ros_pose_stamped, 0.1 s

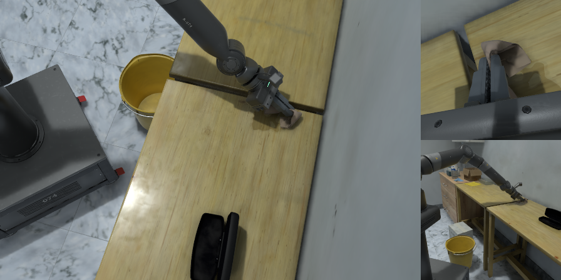R 736 -540 708, 46 -66 -60, -82 -57 0, 3. Camera 271 -885 1700, 22 34 -91, 86 -50 2
pose: {position: {x: 0.7360, y: -0.5397, z: 0.7080}, orientation: {x: 0.794, y: -0.413, z: 0.395, w: 0.207}}
gripper: {position: 0.0035}

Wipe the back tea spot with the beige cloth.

pose: {position: {x: 0.7279, y: -0.5549, z: 0.7073}, orientation: {x: 0.794, y: -0.413, z: 0.395, w: 0.207}}
gripper: {position: 0.0001}
